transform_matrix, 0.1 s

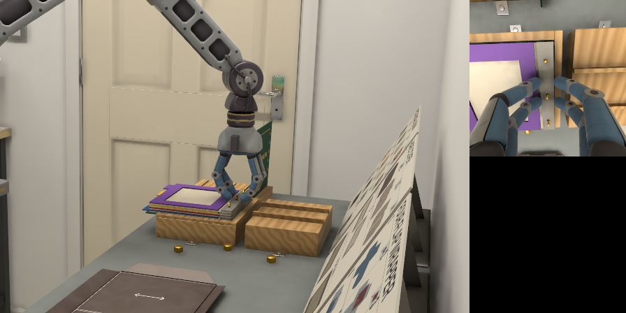R 570 -554 904, 1 0 -100, 0 -100 0, 19, tips 18 -18 146, 18 18 146, -18 18 146, -18 -18 146. Camera -889 -939 1304, 94 26 -21, 27 -96 4
matrix: 1.000 0.000 0.006 0.570 0.000 -1.000 -0.005 -0.554 0.006 0.005 -1.000 0.904; gripper: 0.019; thumb: 0.018 -0.018 0.146; index: 0.018 0.018 0.146; middle: -0.018 0.018 0.146; ring: -0.018 -0.018 0.146

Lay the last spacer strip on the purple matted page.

matrix: 1.000 0.000 0.006 0.570 0.000 -1.000 -0.004 -0.554 0.006 0.004 -1.000 0.906; gripper: 0.023; thumb: 0.018 -0.019 0.146; index: 0.018 0.019 0.147; middle: -0.018 0.019 0.146; ring: -0.018 -0.019 0.146
